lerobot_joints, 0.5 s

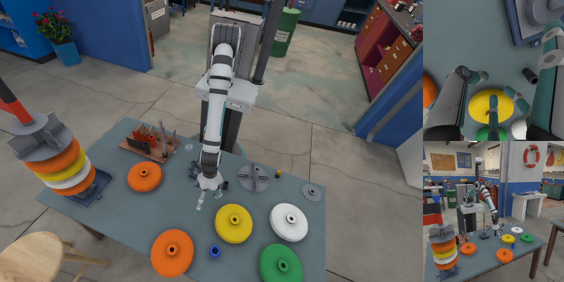R joints -16 45 99 6 37 -93, 584 167 94, -2 6 -100, -25 97 6, 42, tips 0 -28 145, 111 -36 130, 17 24 146, -18 25 146, -111 -36 130. Torso joints 602. Base. Camera 1009 274 913, -65 -19 -74, -37 93 8
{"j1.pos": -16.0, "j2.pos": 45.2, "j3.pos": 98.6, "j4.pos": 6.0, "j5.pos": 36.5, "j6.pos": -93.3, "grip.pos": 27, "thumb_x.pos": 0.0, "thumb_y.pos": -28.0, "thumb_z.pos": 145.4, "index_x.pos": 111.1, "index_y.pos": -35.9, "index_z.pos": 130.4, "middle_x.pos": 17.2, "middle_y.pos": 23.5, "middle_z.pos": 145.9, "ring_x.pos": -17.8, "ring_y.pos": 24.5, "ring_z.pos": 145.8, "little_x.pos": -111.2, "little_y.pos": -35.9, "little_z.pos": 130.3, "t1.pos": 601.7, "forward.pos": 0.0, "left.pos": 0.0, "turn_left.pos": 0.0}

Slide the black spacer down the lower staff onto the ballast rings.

{"j1.pos": -26.3, "j2.pos": 40.2, "j3.pos": 110.0, "j4.pos": 0.2, "j5.pos": 29.7, "j6.pos": -72.2, "grip.pos": 28, "thumb_x.pos": 0.0, "thumb_y.pos": -30.3, "thumb_z.pos": 146.8, "index_x.pos": 112.4, "index_y.pos": -36.2, "index_z.pos": 128.7, "middle_x.pos": 17.4, "middle_y.pos": 24.3, "middle_z.pos": 146.8, "ring_x.pos": -18.0, "ring_y.pos": 25.1, "ring_z.pos": 146.7, "little_x.pos": -111.5, "little_y.pos": -36.0, "little_z.pos": 130.5, "t1.pos": 601.7, "forward.pos": -0.1, "left.pos": 0.1, "turn_left.pos": 0.0}
